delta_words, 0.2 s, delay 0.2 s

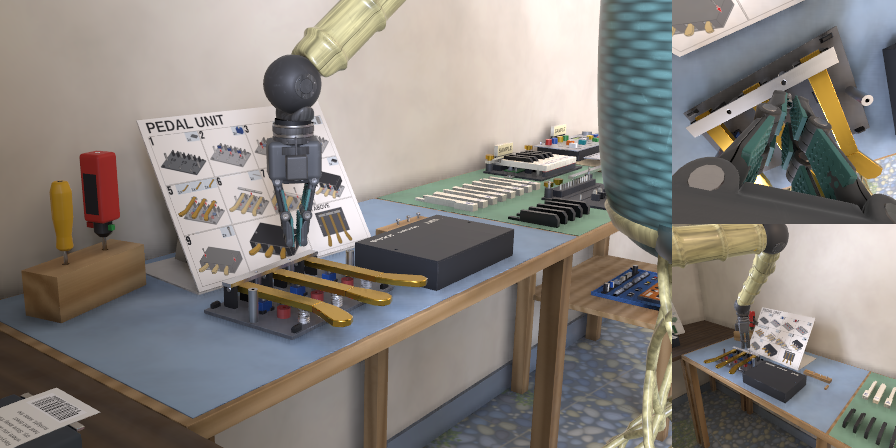R -64 331 1204, 1 100 1, 99 -1 16, 7. Camera 432, 0 26 97, 100 0 0

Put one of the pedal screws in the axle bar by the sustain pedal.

R left 7 down 8 away 7 tipnear 3 tipleft 3 close 7
